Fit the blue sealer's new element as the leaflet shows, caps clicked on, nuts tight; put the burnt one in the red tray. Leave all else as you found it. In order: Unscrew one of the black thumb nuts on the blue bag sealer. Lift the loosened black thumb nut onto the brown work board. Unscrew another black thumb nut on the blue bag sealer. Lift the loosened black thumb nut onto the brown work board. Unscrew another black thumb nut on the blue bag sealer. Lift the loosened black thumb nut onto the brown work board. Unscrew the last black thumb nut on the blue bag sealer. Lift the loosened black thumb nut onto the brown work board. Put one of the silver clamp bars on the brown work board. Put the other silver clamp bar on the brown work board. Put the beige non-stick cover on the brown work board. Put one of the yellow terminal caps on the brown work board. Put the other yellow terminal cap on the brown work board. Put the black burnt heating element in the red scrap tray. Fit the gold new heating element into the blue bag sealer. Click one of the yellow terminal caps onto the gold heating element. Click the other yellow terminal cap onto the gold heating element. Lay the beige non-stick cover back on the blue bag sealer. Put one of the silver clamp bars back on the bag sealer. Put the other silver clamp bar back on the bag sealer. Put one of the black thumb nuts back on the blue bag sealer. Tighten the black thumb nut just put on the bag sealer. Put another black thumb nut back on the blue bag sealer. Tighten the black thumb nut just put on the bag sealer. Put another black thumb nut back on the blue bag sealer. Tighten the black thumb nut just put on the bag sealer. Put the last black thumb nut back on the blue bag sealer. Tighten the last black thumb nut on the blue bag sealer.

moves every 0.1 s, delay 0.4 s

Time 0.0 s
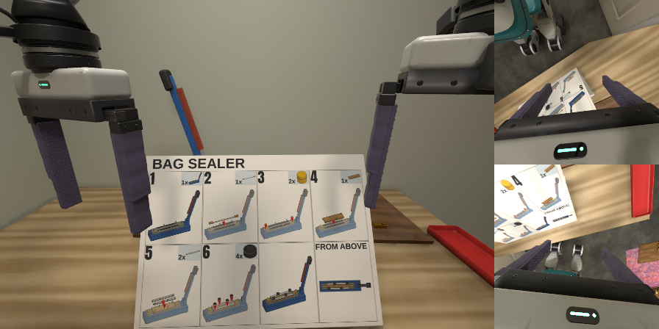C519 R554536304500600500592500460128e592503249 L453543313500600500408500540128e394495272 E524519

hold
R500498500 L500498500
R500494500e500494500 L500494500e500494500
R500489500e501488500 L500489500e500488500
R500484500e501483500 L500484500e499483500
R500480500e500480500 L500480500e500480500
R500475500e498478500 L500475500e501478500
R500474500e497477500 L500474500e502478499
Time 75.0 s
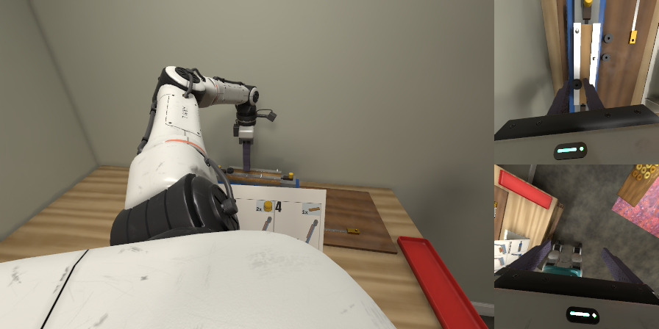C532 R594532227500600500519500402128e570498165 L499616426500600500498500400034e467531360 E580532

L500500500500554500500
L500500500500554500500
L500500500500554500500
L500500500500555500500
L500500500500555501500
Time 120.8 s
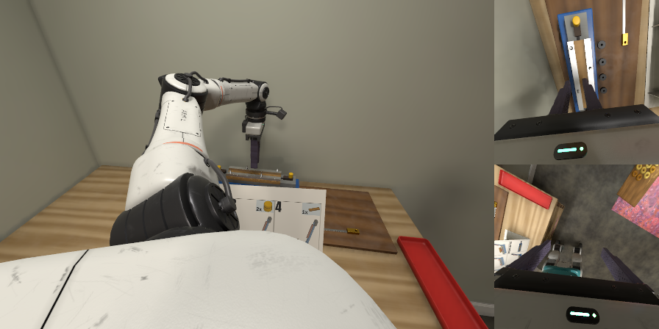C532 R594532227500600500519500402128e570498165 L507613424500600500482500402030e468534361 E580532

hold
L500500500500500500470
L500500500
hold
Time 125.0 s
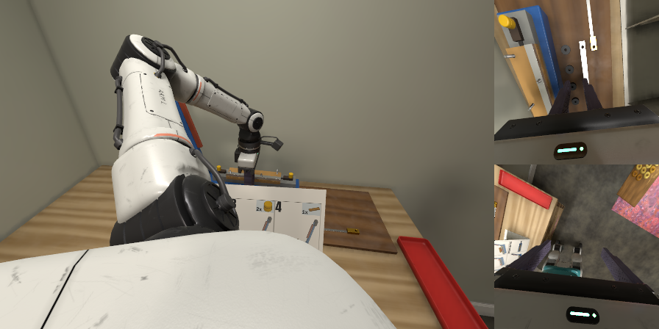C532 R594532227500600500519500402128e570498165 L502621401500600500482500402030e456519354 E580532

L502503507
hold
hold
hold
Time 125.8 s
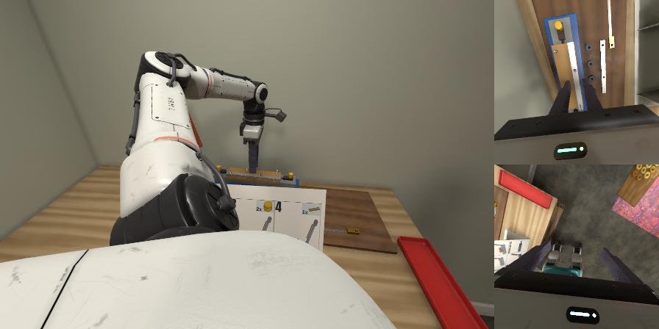C532 R594532227500600500519500402128e570498165 L505611415500600500482500402030e461524357 E580532

L500516501500499500500
L500510500
hold
hold
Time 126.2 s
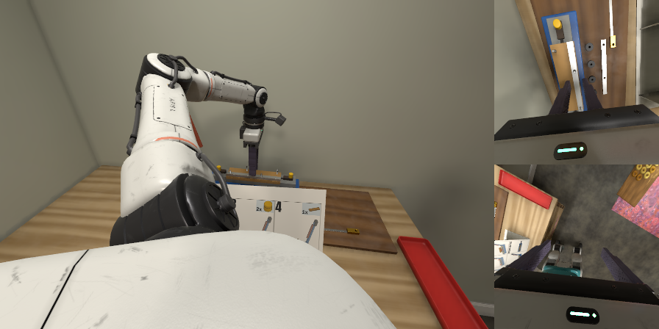C532 R594532227500600500519500402128e570498165 L505615415500600500482500402030e461525358 E580532

L500499500500500500470
hold
hold
hold
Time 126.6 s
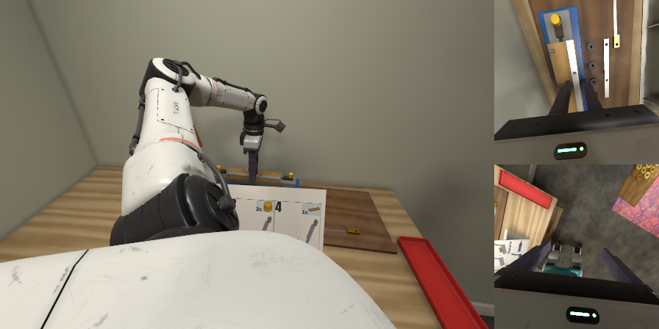C532 R594532227500600500519500402128e570498165 L505619415500600500483500401030e462527358 E580532

hold
hold
hold
hold
L500491500
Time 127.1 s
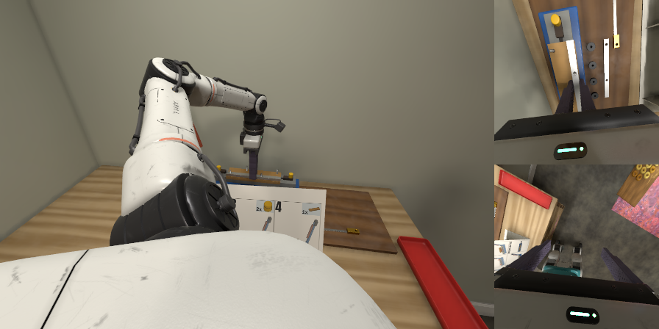C532 R594532227500600500519500402128e570498165 L505619415500600500483500401014e462527358 E580532

L500482500
L499476499
L495477496
L481491487
L467510476500500500500
L460522471
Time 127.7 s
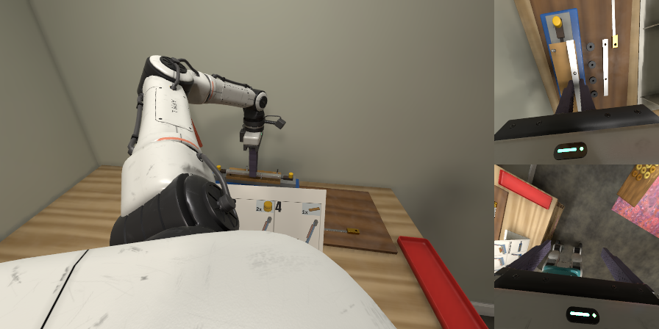C532 R594532227500600500519500402128e570498165 L505615415500600500483500401014e461525358 E580532

L458527470
L458529470
L459529470
L460529471
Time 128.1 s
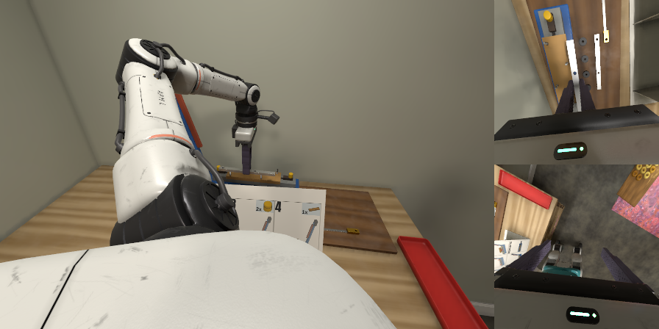C532 R594532227500600500519500402128e570498165 L497612409500600500483500401014e454518352 E580532

L463529473
L475529482
L488527491
L495520497
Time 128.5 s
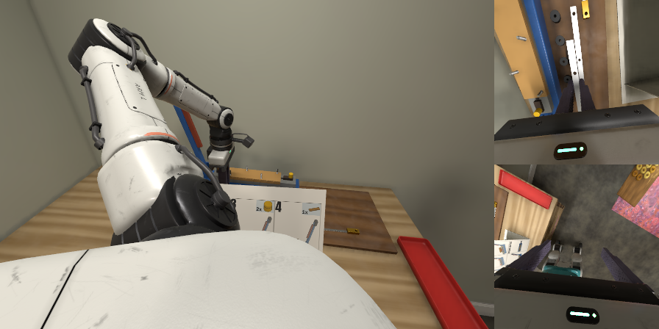C532 R594532227500600500519500402128e570498165 L479625395500600500483500401014e445513345 E580532

L499512500500500501516
L500505500
hold
hold
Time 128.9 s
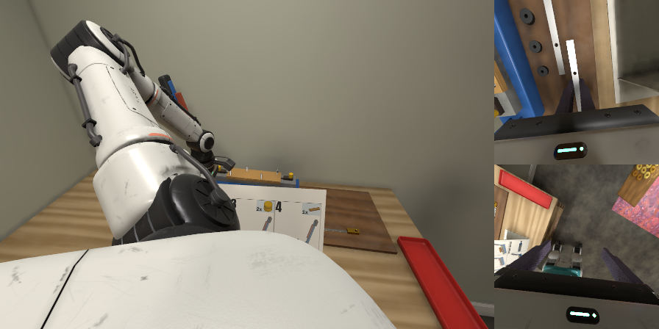C532 R594532227500600500519500402128e570498165 L468637387500600500483500401014e442514343 E580532

hold
hold
L500489500
L501477501
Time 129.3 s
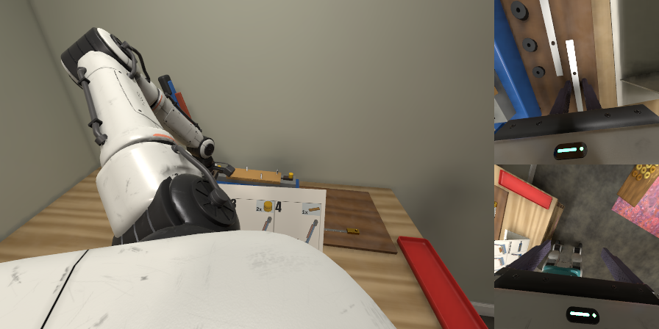C532 R594532227500600500519500402128e570498165 L467641387500600500483500401030e443516345 E580532

L505465504
L511457509500500500540
L521459517500500500540
L530466525500500500540
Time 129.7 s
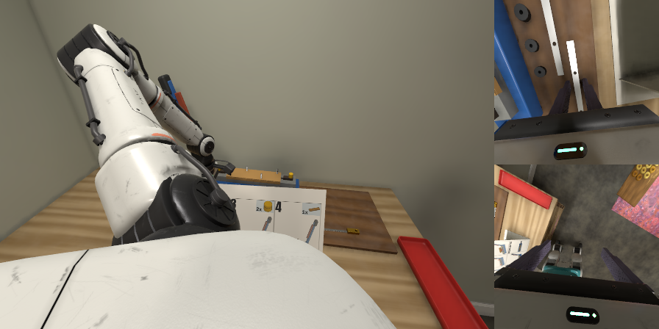C532 R594532227500600500519500402128e570498164 L467637387500600500483500401030e443515344 E580532

L537476531499500500540
L541485534499500499540
L543491536500500500523
L543492536
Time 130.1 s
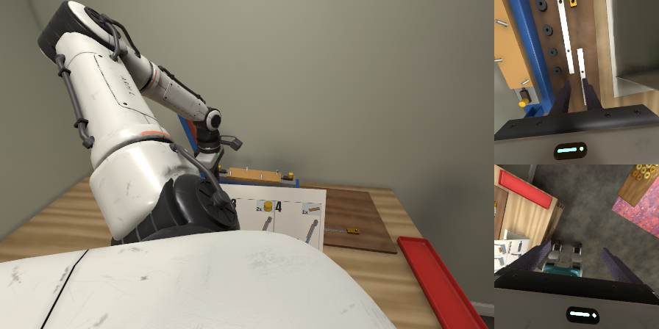C532 R594532227500600500519500402128e570498165 L476618394499600501483501401031e443508341 E580532

L541493534
L536495530
L524503520
L513510511
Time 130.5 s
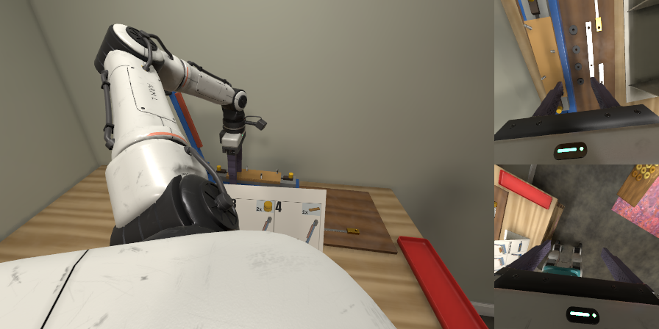C532 R594532227500600500519500402128e570498165 L492613408499600499483499401075e452514350 E580532

L505507505
hold
L500500500
hold
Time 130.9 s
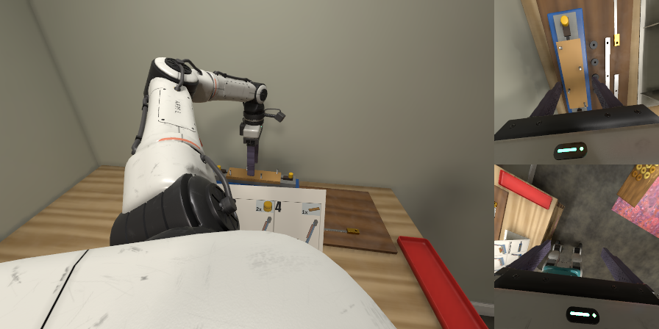C532 R594532227500600500519500402128e570498164 L505613419499600499483499401076e464527359 E580532

hold
hold
hold
Le496507500
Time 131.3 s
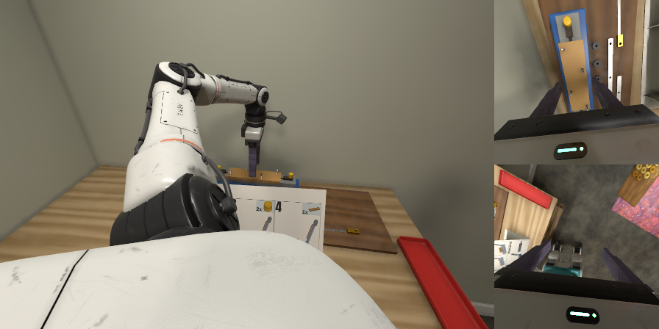C532 R594532227500600500519500402128e570498165 L506614420499600500483500401076e465529359 E580532

Le494512501
Le495512501
L500500500e496510500
L500500500500500500500e495510499
Le497509500
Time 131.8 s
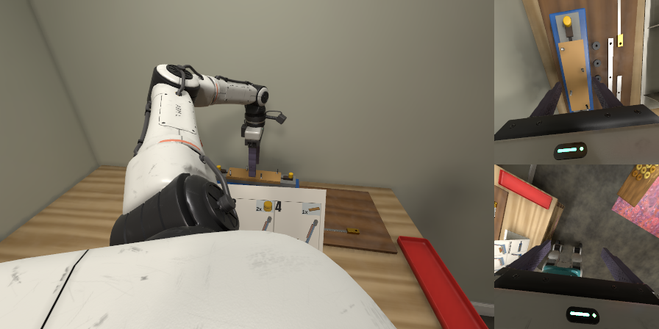C532 R594532227500600500519500402128e570498165 L506614420500600500483500401076e464530359 E580532

Le498508500
Le498508500
Le497510500
hold
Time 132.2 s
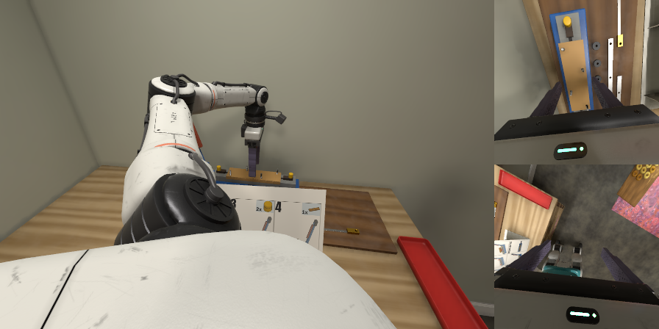C532 R594532227500600500519500402128e570498165 L506614420500600500483500401076e462535360 E580532

Le499509501
hold
Le499508501
hold
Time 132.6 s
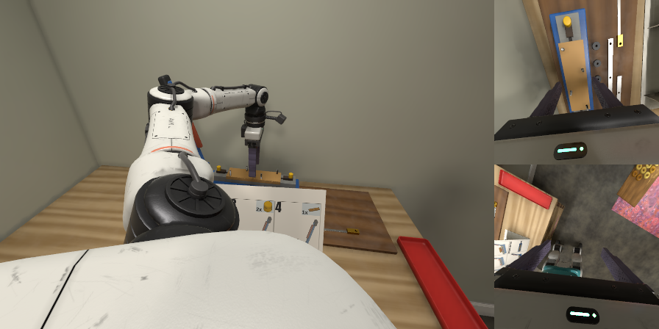C532 R594532227500600500519500402128e570498165 L506614420500600500483500401076e461539360 E580532

Re500500499 Le499509500
hold
hold
hold
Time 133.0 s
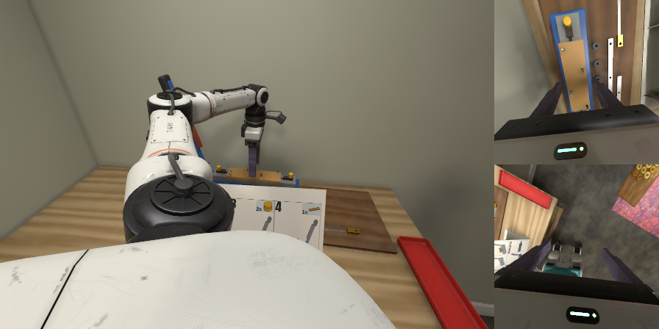C532 R594532227500600500519500402128e570498165 L506614420500600500483500401076e461542360 E580532

hold
L500508500
L501517500
L500519500
L500516500
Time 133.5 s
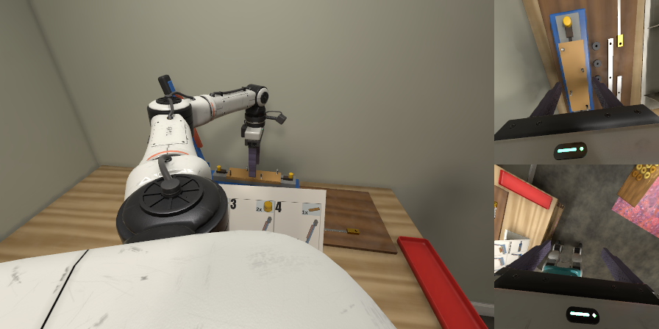C532 R594532227500600500519500402128e570498165 L506614420500600500483500401076e460544360 E580532

L500509500500500499500
L500503500
hold
L500500500500500500472
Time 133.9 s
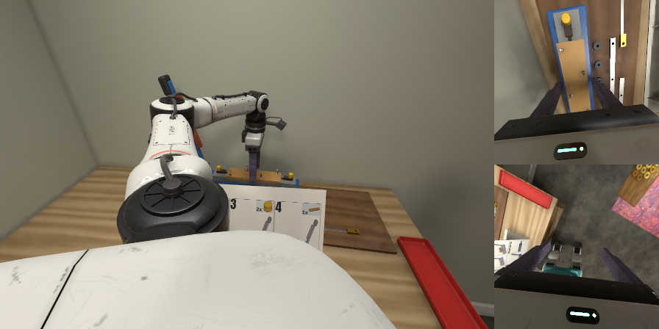C532 R594532227500600500519500402128e570498165 L506620419500600500483500401076e461544360 E580532

hold
hold
hold
hold
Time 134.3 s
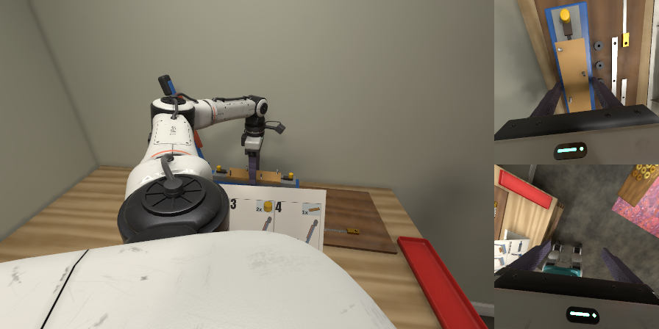C532 R594532227500600500519500402128e570498165 L506622420500600500483500401076e461544360 E580532

hold
hold
hold
L500491500
L500481500
